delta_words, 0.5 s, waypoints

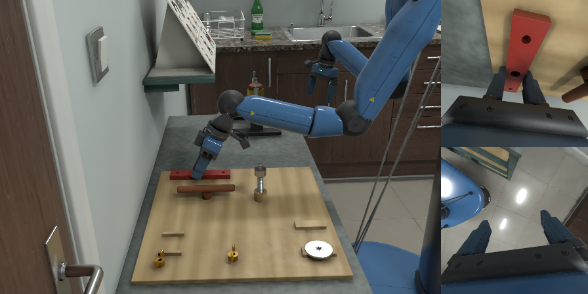R 377 557 1731, -15 99 2, -57 -10 81, 94. L -87 578 1140, -45 89 2, -5 0 -100, 34. Base. Camera 1408, -2 40 91, 100 4 0

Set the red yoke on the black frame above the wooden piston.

R right 0 L up 27 close 9 B500500500
